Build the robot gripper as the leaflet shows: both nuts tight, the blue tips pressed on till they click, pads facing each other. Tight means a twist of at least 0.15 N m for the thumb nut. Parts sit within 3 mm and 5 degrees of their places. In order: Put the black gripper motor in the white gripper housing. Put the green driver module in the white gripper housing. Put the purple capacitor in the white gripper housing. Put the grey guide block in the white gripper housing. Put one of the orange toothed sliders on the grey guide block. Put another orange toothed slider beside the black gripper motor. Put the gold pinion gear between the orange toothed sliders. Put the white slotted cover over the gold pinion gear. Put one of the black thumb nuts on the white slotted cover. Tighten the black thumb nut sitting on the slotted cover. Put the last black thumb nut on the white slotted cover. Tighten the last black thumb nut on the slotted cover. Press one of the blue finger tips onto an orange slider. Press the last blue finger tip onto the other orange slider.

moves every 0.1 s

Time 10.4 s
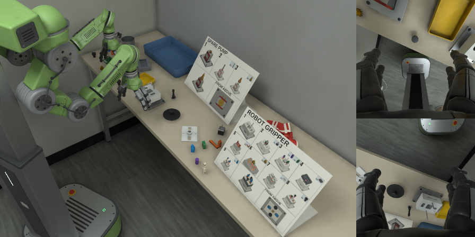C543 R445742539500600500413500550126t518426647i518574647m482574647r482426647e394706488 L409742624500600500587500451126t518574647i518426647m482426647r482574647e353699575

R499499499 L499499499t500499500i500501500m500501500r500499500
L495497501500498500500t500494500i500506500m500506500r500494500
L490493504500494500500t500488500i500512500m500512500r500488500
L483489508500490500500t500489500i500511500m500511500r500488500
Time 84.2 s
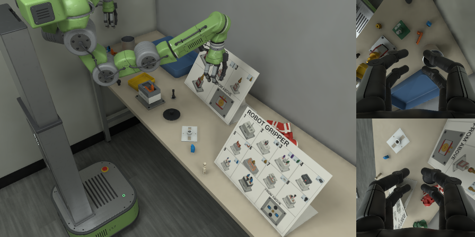C543 R539707535501600495561503579021t518482647i518518647m482518647r482482647e465672524 L396729708501600500514500599027t518521646i518478647m482479647r482521646e368676637

R510483465504495501500 L497511499500518500500
R496488468504495501500 L495511498500518500500
R488493477 L494511498501518500500
R488498489501498500500 L495512499500518500500
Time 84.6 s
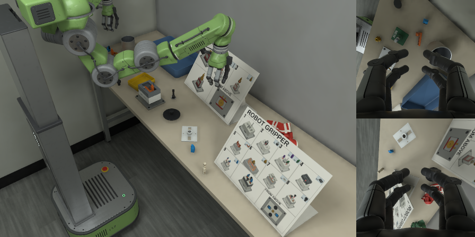C543 R537703524500600500557500582021t518482647i518518647m482518647r482482647e466667517 L394734708500600500541500591027t518521646i518478647m482479647r482521646e367678636

R493500496 L496512501500519500500
R498500500 L497512501500519500500
Re498482500 L497512500501518500500
Re498482500 L496511499501518500500
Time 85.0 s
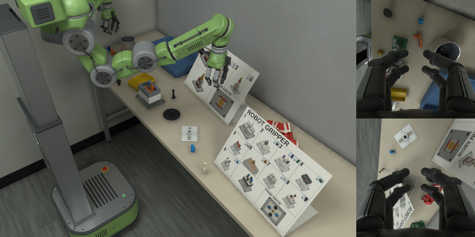C543 R537703524500600500556500583021t518482647i518518647m482518647r482482647e464668516 L393739708500600500565500576027t518521646i518478647m482479647r482521646e367679636

L496511498500518499500
L495511498500518499500
Re498483500 L495511499500519500500e500508500
Re498483500 L496511499501519500500e500513501
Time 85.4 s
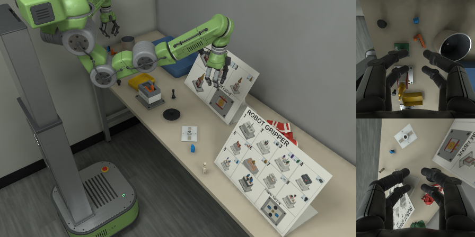C543 R536703524500600500556500583021t518482647i518518647m482518647r482482647e464667516 L391744708500600499584500554027t518521646i518478647m482479647r482521646e366681635

Re498483500 L497512500501518500500
Re498483500 L496512499500518500500
L496511499500519500500
R499499499 L496511499500519500500
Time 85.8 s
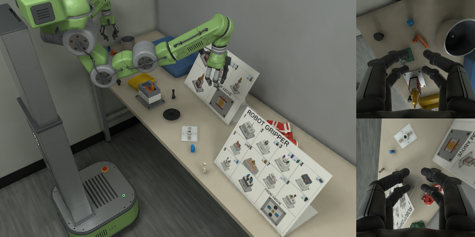C543 R537703524500600500556500583021t518482647i518518647m482518647r482482647e464667516 L390750708500600499596500528027t518521646i518478647m482479647r482521646e365684635

L495511499501518500500
L495511499501518499500
L496512499500518499500
L497512499500518500500
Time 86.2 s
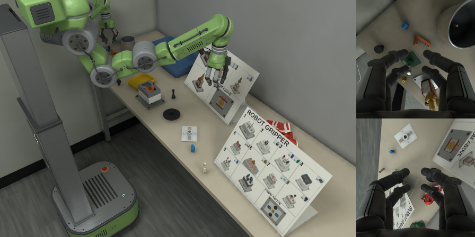C543 R537703524500600500556500583021t518482647i518518647m482518647r482482647e464667516 L389755708501600499600499501027t518521646i518478647m482479647r482521646e365686635

L496512499500519500500e500508500
Re501500501 L496511499501519500500e499510500
L496511499501518500500e499507500
L497510499500517500500
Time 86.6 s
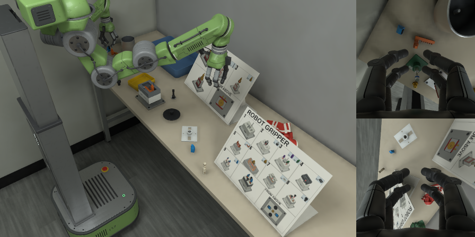C543 R537703524500600500556500583021t518482647i518518647m482518647r482482647e464667516 L387761708500600500596500473027t518521646i518478647m482479647r482521646e364689635

L496510499500516500500
L497508500500513500500
L497507499500510500500
L498504499501507499500
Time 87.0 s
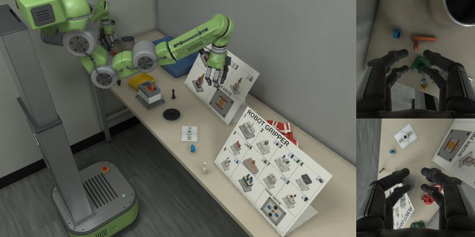C543 R537703524500600500556500583021t518482647i518518647m482518647r482482647e464667516 L386764708500600499589500455027t518521646i518478647m482479647r482521646e364689635

Re497484500 L499501499501504499500e499503499
L499499500500501500500
hold
hold
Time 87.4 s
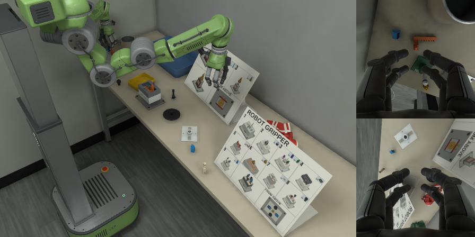C543 R536704524500600500556500583021t518482647i518518647m482518647r482482647e463663516 L386765708501600499589499454027t518521646i518478647m482479647r482521646e364690635

R499499500500500500500
R499499499
hold
R499499499
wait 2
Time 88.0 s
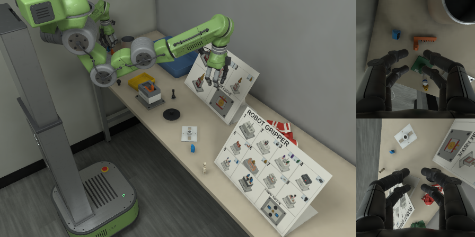C543 R537703524500600500556500583021t518482647i518518647m482518647r482482647e463663516 L386764708501600500589499454027t518521646i518478647m482479647r482521646e364690635

R498499500
hold
hold
hold
L499505499
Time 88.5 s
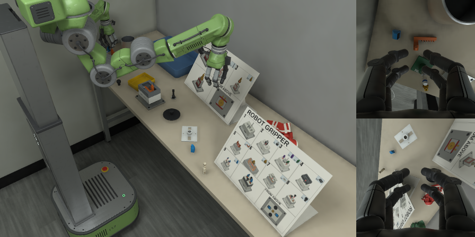C543 R536703524500600500556500583021t518482647i518518647m482518647r482482647e463663516 L386765708501600500589499454027t518521646i518478647m482479647r482521646e364690635

L499511498
L500516499500501501500
L500518500
L499517499501500500500
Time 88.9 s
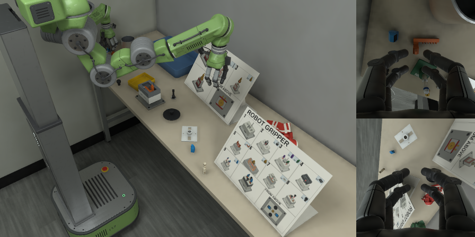C543 R536703524500600500556500583021t518482647i518518647m482518647r482482647e463663516 L386771708499600499588500453027t518521646i518478647m482479647r482521646e364692636

L499513499
L499506499
hold
hold
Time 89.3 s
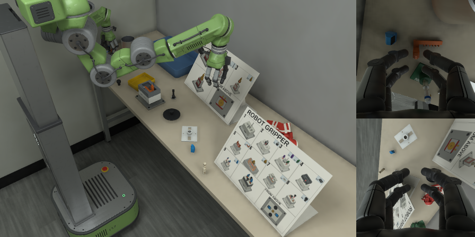C543 R536703524500600500556500583021t518482647i518518647m482518647r482482647e463663516 L386775708500600500588500453027t518521646i518478647m482479647r482521646e364694636

Lt500498500i500503500m500503500r500498500
Lt500496500i500505500m500505500r500496500
Lt500496500i500505500m500505500r500496500
Lt500496500i500505500m500505500r500495500
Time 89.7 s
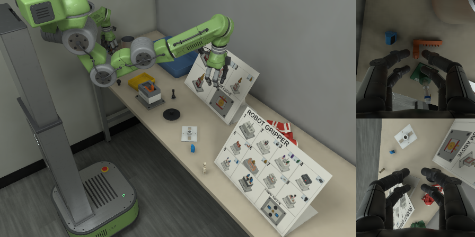C543 R536703524500600500556500583021t518482647i518518647m482518647r482482647e463663516 L386775708500600500588500453019t518518646i518482647m482482647r482518646e364694636

Lt500496500i500505500m500505500r500496500
Lt500496500i500505500m500505500r500495500
Lt500496500i500505500m500505500r500495500
Lt500496500i500505500m500505500r500495500
